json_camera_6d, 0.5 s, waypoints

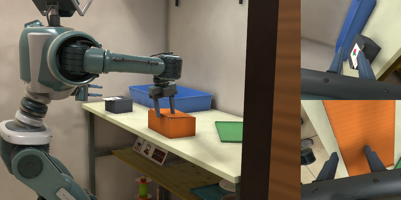R 64 53 1868, 13 96 25, 90 -22 38, 56. L -252 -44 2216, 83 7 55, -4 100 -5, 28. Base. Camera 1231, 0 -98 -18
{"right": {"position": [0.064, 0.053, 1.868], "rotation": [-0.418, -0.176, 0.891, 0.899, -0.222, 0.378], "gripper": 0.056}, "left": {"position": [-0.252, -0.044, 2.216], "rotation": [0.550, -0.021, -0.835, -0.044, 0.998, -0.055], "gripper": 0.028}, "base": [0.000, 0.000, 0.000]}

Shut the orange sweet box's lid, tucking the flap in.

{"right": {"position": [0.062, 0.064, 1.870], "rotation": [-0.419, -0.175, 0.891, 0.899, -0.218, 0.380], "gripper": 0.056}, "left": {"position": [-0.275, -0.049, 2.241], "rotation": [0.553, 0.148, -0.820, -0.131, 0.987, 0.090], "gripper": 0.028}, "base": [0.000, 0.000, 0.000]}
